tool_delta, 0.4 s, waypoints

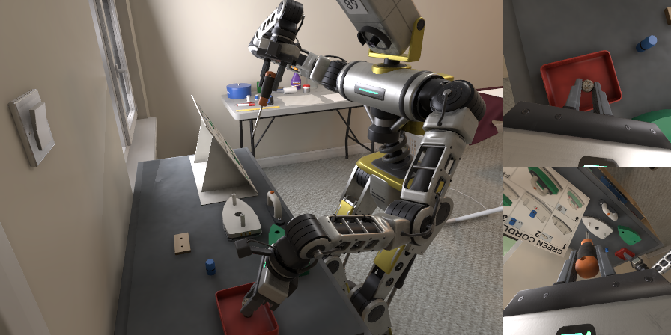R 40 202 977, -32 92 -24, 86 18 -47, 33. L -28 532 481, -51 85 10, 19 0 98, 20. Base. Camera 574, -2 43 90, 100 4 0

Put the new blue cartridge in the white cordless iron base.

R500500500501500501468 L500500495500501500517 B500500500
